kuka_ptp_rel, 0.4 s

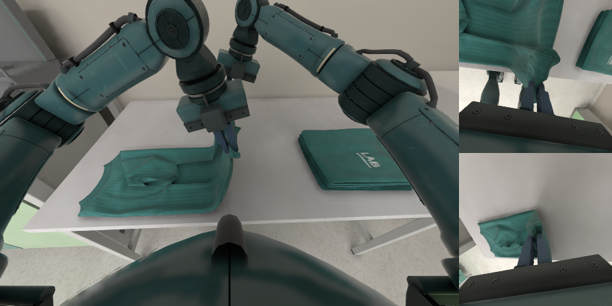R joints 96 6 -74 52 96 -96 46, 569 5 239, -1 27 -96, 3 -96 -27, 8. L joints 88 22 -62 114 97 -99 95, 351 -1 242, 2 -28 -96, 4 -96 28, 7. Torso joints 258. Base. Head 0 46. Camera 110 0 467, 70 0 -72, 0 -100 0

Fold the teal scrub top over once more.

R: PTP_REL {A1 1.73, A2 -7.21, A3 1.84, A4 -7.69, A5 0.11, A6 0.57, A7 -0.01}
R: GRIP(6.5)
L: PTP_REL {A1 -2.03, A2 9.65, A3 6.01, A4 5.05, A5 4.40, A6 0.06, A7 -3.62}
L: GRIP(4.1)
